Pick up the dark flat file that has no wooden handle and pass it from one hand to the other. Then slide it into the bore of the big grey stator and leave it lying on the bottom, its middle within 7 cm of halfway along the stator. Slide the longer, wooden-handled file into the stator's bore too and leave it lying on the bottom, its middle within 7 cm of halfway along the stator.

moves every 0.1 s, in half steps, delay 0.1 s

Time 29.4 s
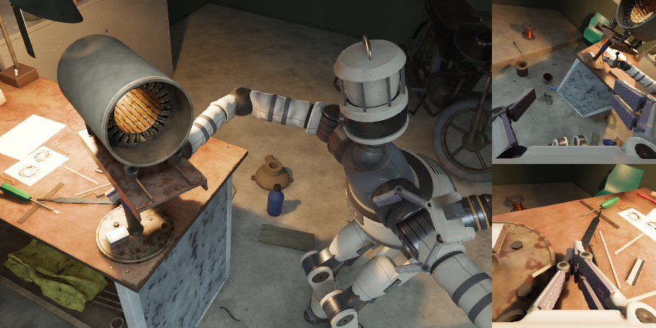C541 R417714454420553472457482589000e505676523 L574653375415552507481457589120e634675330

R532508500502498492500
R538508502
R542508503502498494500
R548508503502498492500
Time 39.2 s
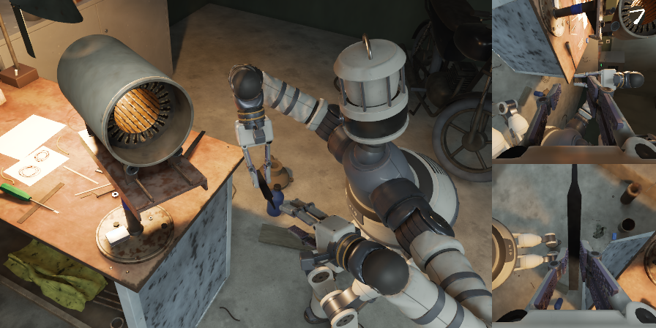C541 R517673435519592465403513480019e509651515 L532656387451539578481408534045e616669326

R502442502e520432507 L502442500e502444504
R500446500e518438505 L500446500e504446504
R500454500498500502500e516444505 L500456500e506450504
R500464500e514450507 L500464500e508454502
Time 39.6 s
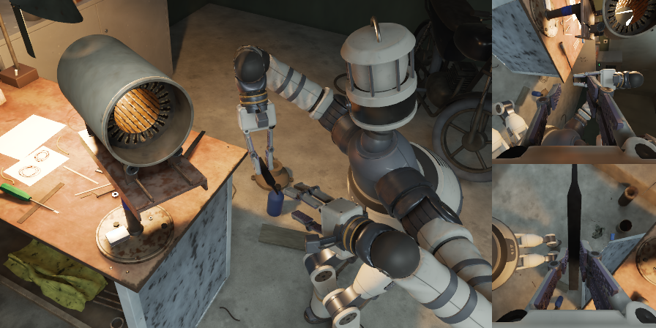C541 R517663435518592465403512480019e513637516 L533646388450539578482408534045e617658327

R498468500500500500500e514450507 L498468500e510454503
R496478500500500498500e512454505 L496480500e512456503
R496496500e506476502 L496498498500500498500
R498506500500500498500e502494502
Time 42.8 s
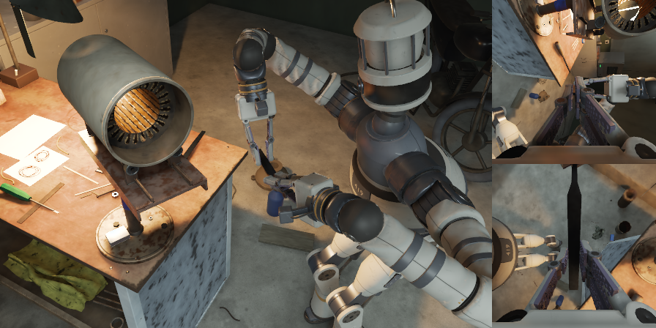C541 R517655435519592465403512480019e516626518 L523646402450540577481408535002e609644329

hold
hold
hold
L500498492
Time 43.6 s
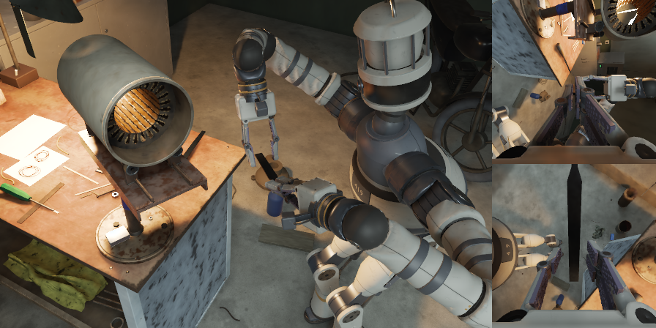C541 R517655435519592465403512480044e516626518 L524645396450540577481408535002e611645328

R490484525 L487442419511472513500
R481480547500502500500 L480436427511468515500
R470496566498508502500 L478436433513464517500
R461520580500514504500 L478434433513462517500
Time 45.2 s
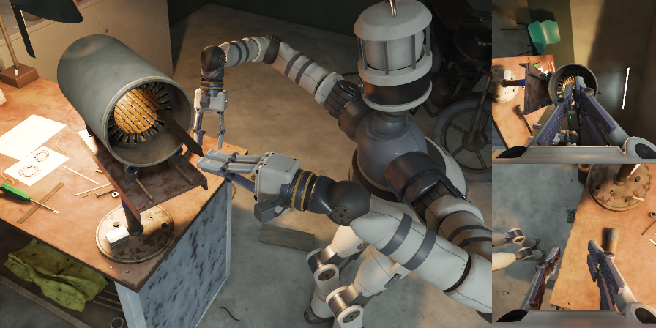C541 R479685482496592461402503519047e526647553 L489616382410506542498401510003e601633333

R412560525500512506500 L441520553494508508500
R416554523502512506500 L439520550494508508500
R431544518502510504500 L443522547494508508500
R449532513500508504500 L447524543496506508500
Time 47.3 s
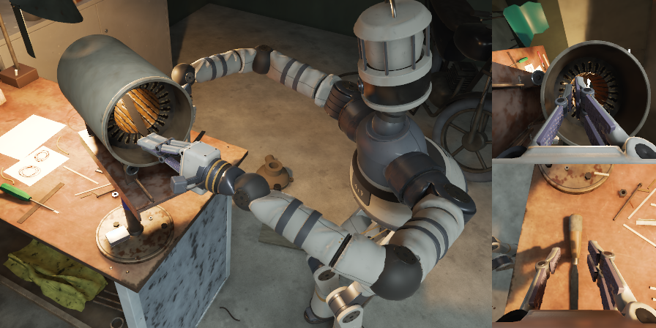C541 R456701489488591461405500530047e520652547 L459630409414499552512402518003e566642347

L500496496498484502500
L502494500500486502500
L502494500502488504500e492520504
L502496498504488504500e496510502
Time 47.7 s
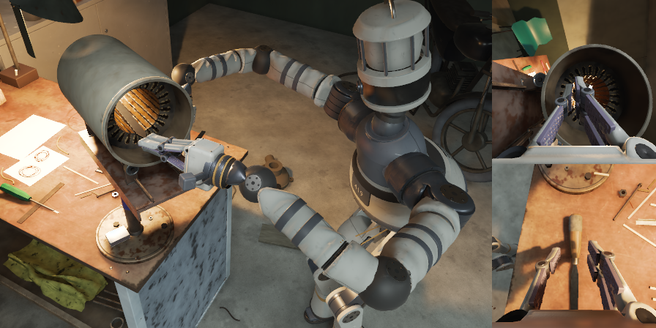C541 R456701489488591461405500530047e520652547 L459629409409499542511403520002e564649347

L502496500504488504500e500496502
Re500506500 L502498500504488502500e500488502
L502494502502492502500e502482502
hold
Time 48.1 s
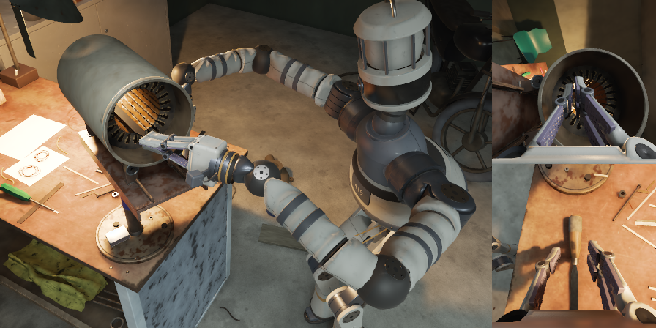C541 R455701489488591461405500530047e520652547 L460628409406496535512403519002e564649347

hold
hold
hold
L500502500
L502504500
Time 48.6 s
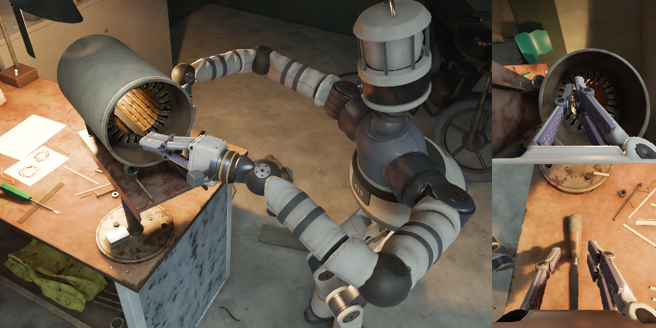C541 R456701489488591461405500530047e520653547 L460628409406496534511403519002e564648347

L502506498502502502500
L500508498502504502500
L500510498
L500508500
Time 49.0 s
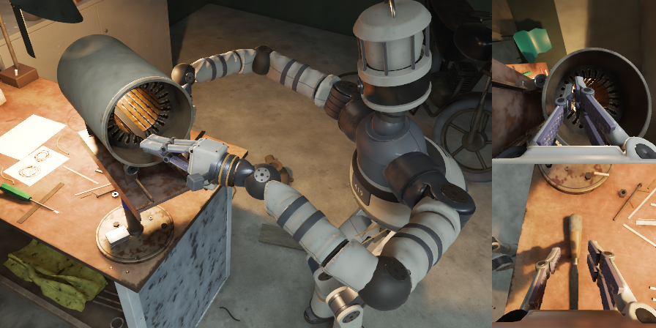C541 R456701489488591461405500530047e520653547 L460630409406495535512403519002e564649347

L500508500500500500500
L500508500
L500508498
L500508498
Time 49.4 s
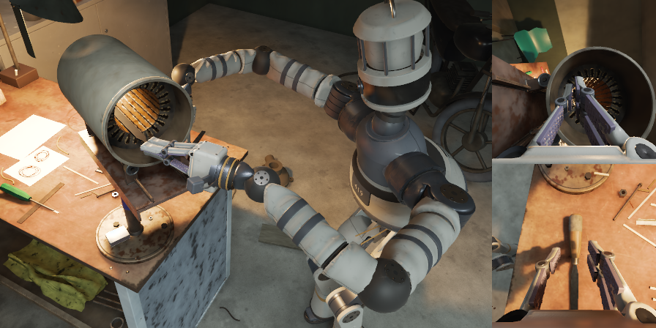C541 R456701489488591461405500530047e520653547 L460632409407495535512403519002e564651346

L500500500
hold
hold
hold
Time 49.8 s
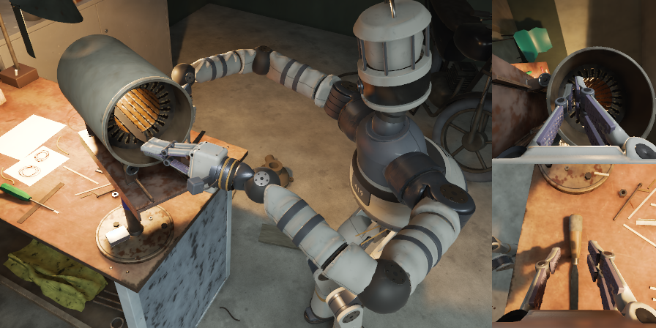C541 R456701489488591461405500530047e520653547 L460632409407495535512403519002e564651346

hold
hold
L500500500500500500522
hold
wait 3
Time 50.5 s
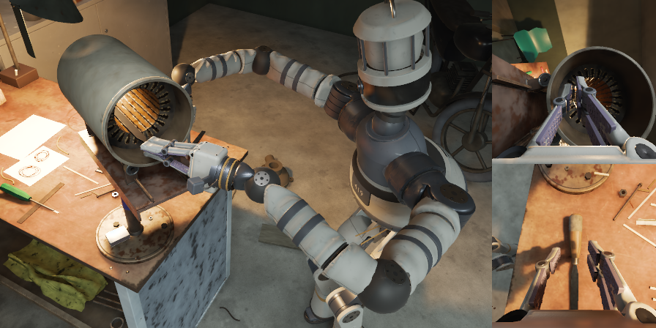C541 R456701489488591461405500530047e520653547 L460632409407495535512403519016e564651346

hold
hold
hold
hold
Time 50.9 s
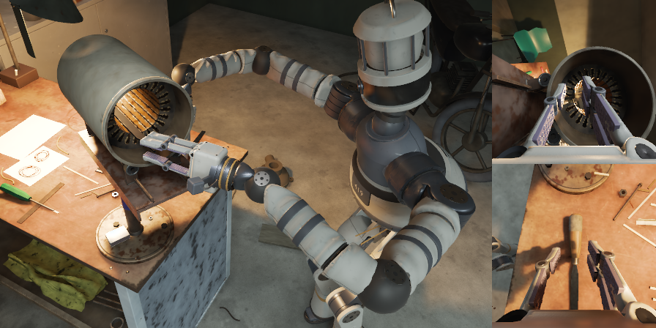C541 R456701489488591461405500530047e520653547 L460632409407495535512403519028e564651346

L509496485
L524492465
L539490450
L545490447
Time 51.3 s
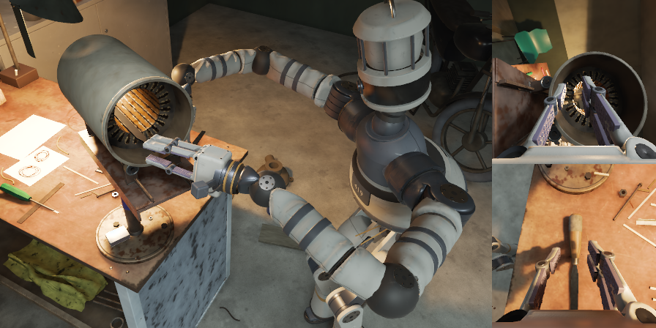C541 R456701489488591461405500530047e520653547 L463631404406495535512403519028e567651344

L555490449
L567490456
L582494469
L593498484
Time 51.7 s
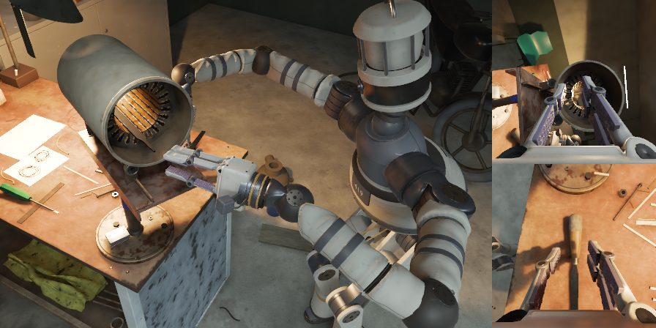C541 R456701489488591461405500530047e520653547 L476629394406495535512403519028e580649336

L589502493
L572502498
L544502501
L518502503
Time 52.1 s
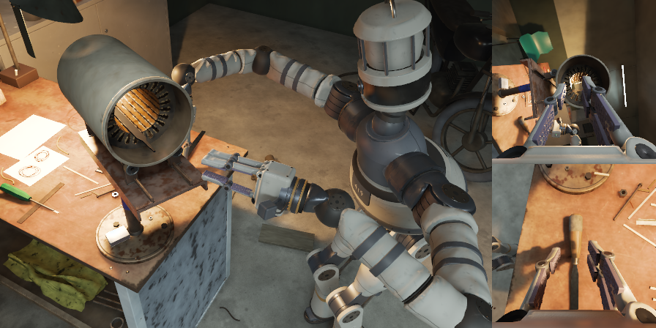C541 R456701489488591461405500530047e520653547 L492629393406495535512403519028e594651330

hold
hold
R497522490 L500500500
R493544482
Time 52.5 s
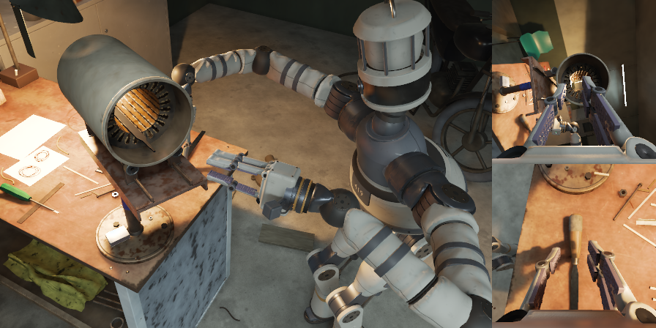C541 R456701489488591461405500530047e520653547 L493629393407495535512403519028e596651330

R493554478
R493548480
R495540484
R495532488
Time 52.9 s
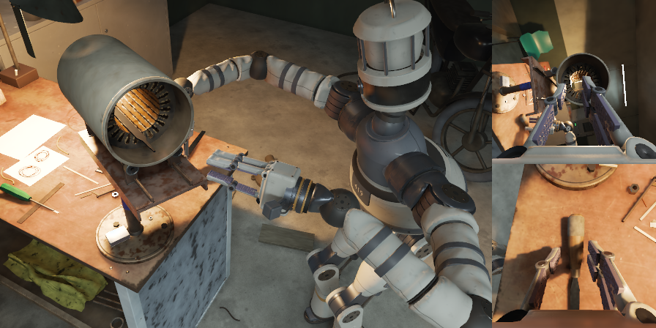C541 R454712484488591461405500530047e518656544 L493629393407495535512403519028e596651330

R498518492
hold
hold
R500498500500500500460
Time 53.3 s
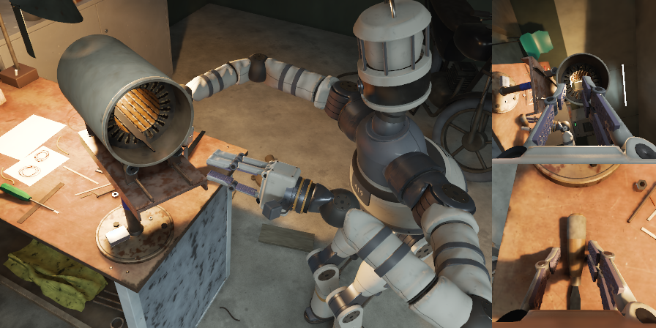C541 R454715483488591461405500530047e517657543 L493629393407495535512403519028e596651330

R498500500500500500460
R498500500500500500460
R500500500
hold
R500500500500500500461
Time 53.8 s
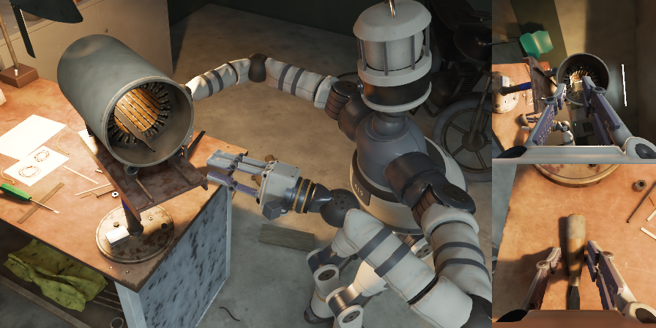C541 R454715483488591461405500530038e517657543 L493629393407495535512403519028e596651330

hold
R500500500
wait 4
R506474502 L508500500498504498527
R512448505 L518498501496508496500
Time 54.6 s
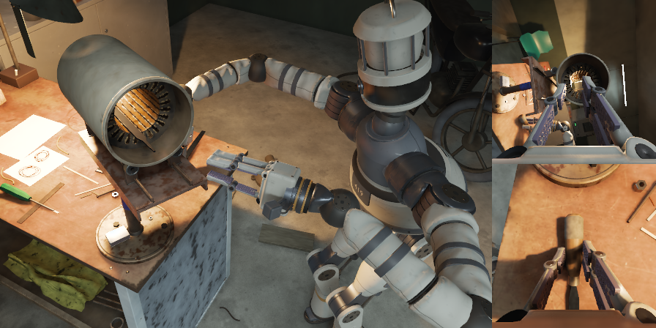C541 R454715483488591461405500530028e517657543 L493629393407495535512403519028e596651330

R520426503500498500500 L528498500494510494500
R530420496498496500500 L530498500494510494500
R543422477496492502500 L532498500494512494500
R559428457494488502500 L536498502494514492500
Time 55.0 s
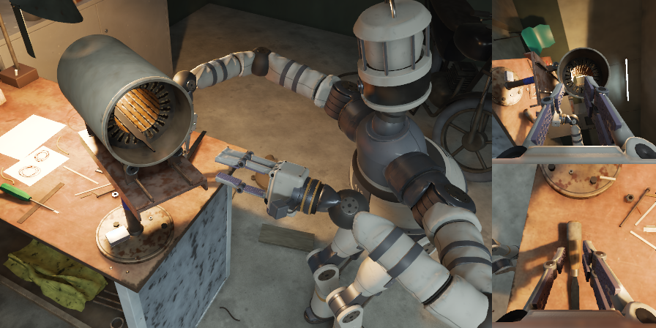C541 R458702483488591461404500529028e519653546 L498629393409500541510403521045e601648329

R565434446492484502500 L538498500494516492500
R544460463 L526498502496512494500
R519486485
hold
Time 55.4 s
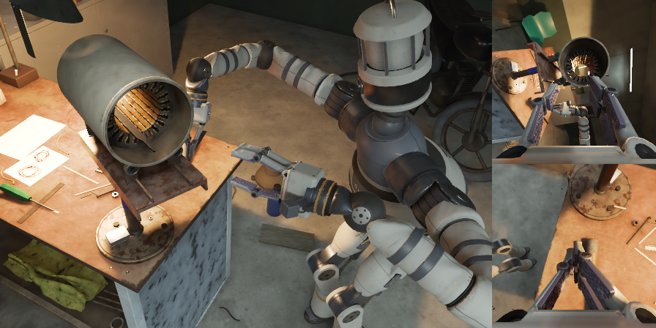C541 R469689475489589456402499522000e521649548 L505628393413505549508403524055e608645328

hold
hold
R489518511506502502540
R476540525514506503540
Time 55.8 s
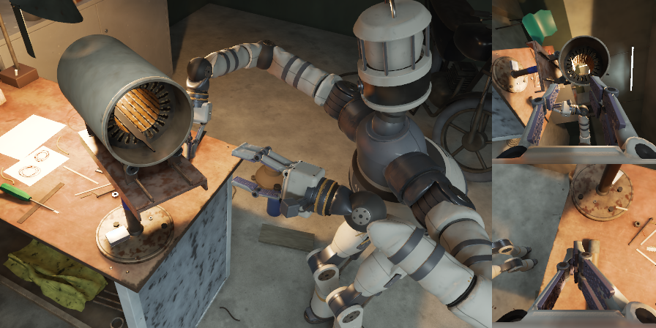C541 R469689475490589456402499521000e521649548 L505628393413506550507403524055e608645328

R464560538522508505540
R459568542524508505540
R464562538522508505537
R472548530518506505500
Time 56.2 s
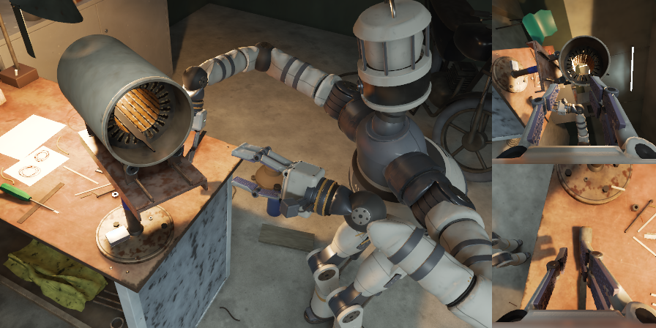C541 R463700481486594468403494525035e520650546 L505628393413506550507403524055e608645328

R483526517
R494508506504502502500
hold
hold
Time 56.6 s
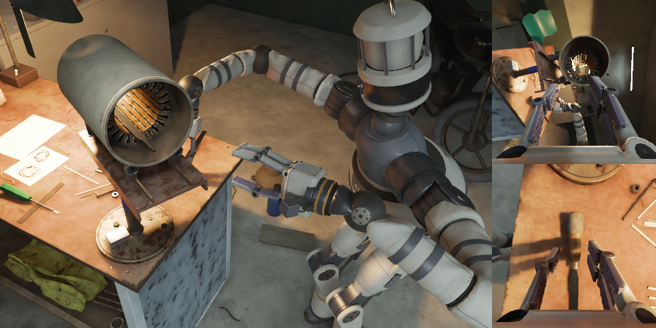C541 R459706485483595476404490527048e519651545 L505628393413506550507403524055e608645328

R496518496
R494534492
R494538492
R494528492
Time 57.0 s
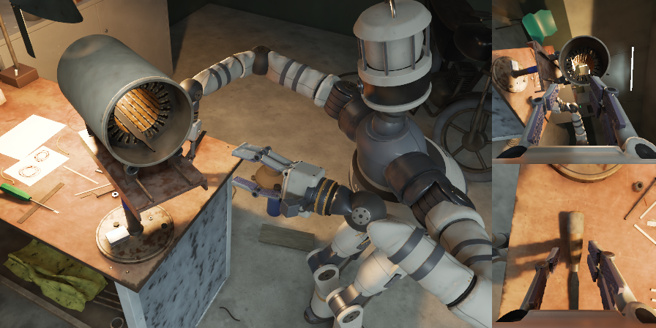C541 R458709484483596476404490527048e518652544 L505628393413506550507403524055e608645328

R494526494
R496524494
R498514496
hold
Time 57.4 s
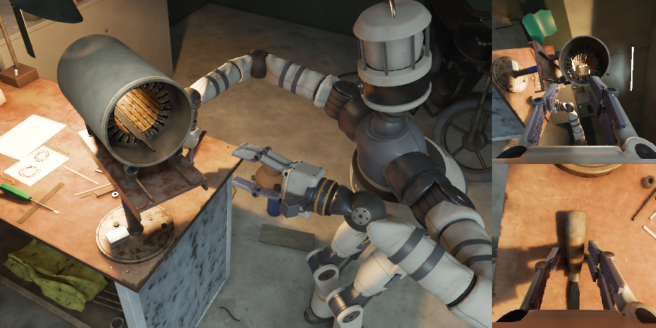C541 R457715483483596476404490527048e517654542 L505628393413506550507403524055e608645328

R500502500
R500502502500500500460
R500502502500500500460
R500502502500500500460
hold
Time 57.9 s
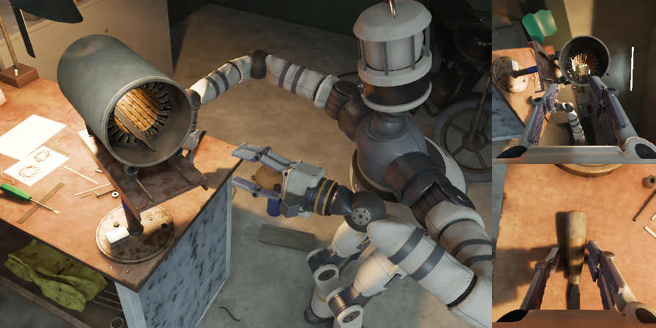C541 R457716483483595476404490527048e517654542 L505628393413506550507403524055e608645328

hold
R498502500500500500461
hold
hold
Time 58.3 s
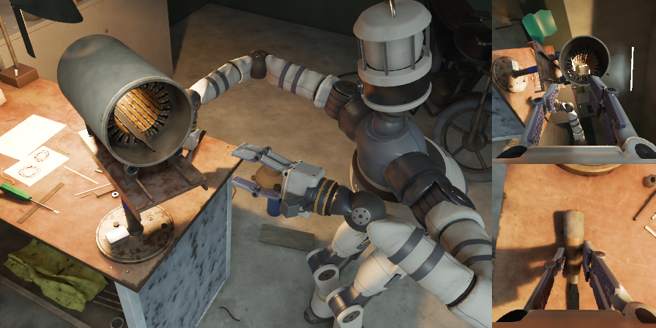C541 R457716483483595476404490527028e517654542 L505628393413506550507403524055e608645328

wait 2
R502476500 L508500500498502498500
R506450502 L514500499498506498500
R514430499 L520498499496508498500
R522428493500496500500 L520498501496508496500
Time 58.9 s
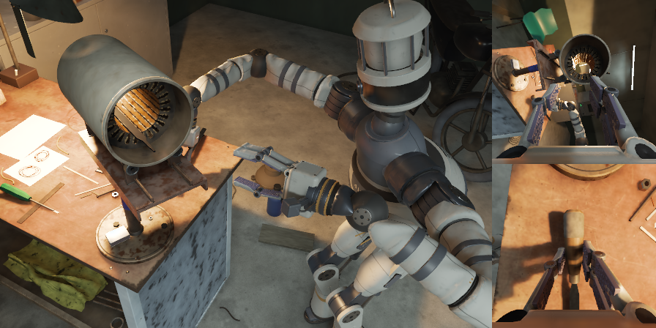C541 R457711483483595476404490528028e517653543 L506628393414507551506403525055e609646328

R537426476498492502500 L524498501496510494500
R553428459494488502500 L530500500494512494500
R565430446492486502500 L534500500494514494500
R570432442492484502500 L534498502494514494500
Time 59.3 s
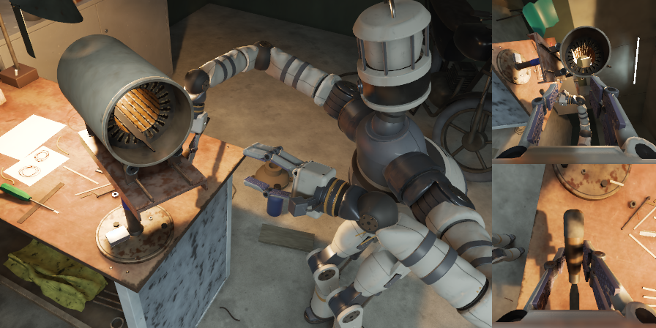C541 R463698480482595474404489525028e520647545 L510628393418511556505404526055e612647328

R570434440492484502500 L532498502494514494500
R568434438490482501500 L534498502494514492500
R568432438490482501500 L536498502494514492500
R566432438490482501500e495478482 L536498500494514494500
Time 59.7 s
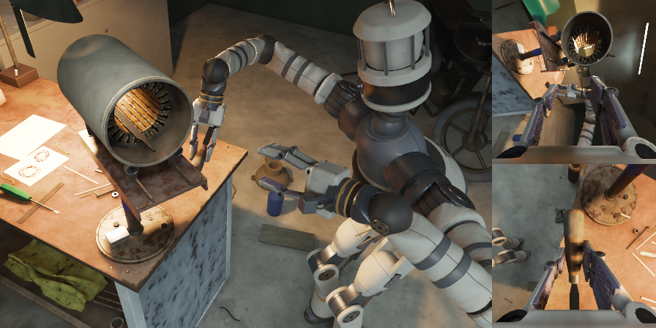C541 R479683467484592465402488514028e521642545 L518628394425518563503405531055e614648328

R564432436490482503500 L534498500494514494500
R562432434490482503500 L532500500494514492500
R560430431490482503500 L530498502494514494500
R558432431490482501500 L530498500494514494500
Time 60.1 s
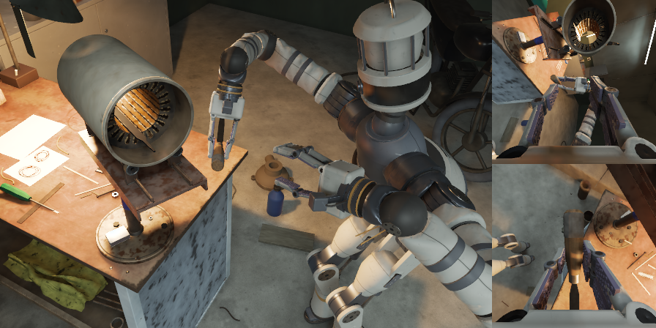C541 R492669454486589457401486503028e520637541 L526627394432524569501406534055e616649328

R556432429490482503500 L526498500494510494500
R556430429490482503500 L520500501496508496500
R556430429490480503500 L518500501498508496500
R554430431488480503500 L516500499498506496500
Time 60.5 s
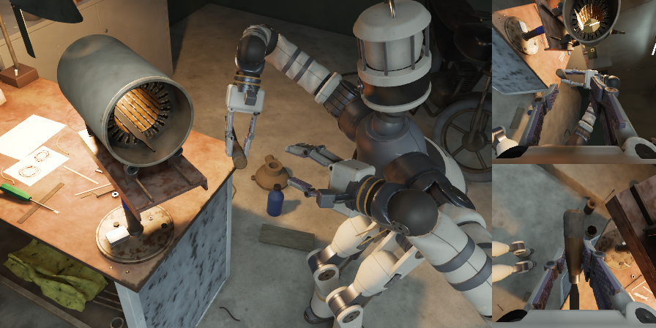C541 R503655440490586450402483492028e519629532 L531627394439529573501407537055e617648328

R554432431488482503500 L510500499498504498500
R552434435488484503500
R543446446492486504500
R530460460494488502500
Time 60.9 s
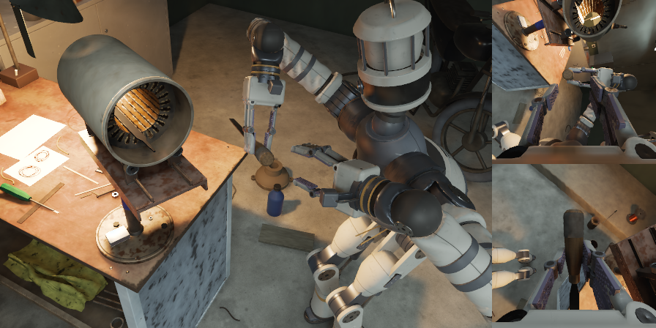C541 R513643428494582444404481482028e519622521 L533627394441531575500408538055e617648328

R517480477
R506492492496498500500
R500498500
hold
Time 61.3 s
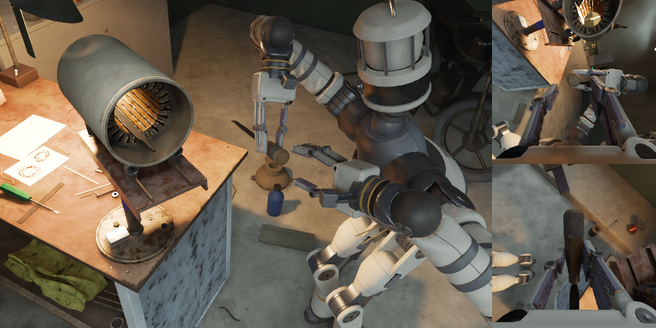C541 R519636421497580440405479476028e520619516 L533627394442531575500408538055e617648328

hold
hold
L489506517
R500500500502500502500 L478512535498498500500
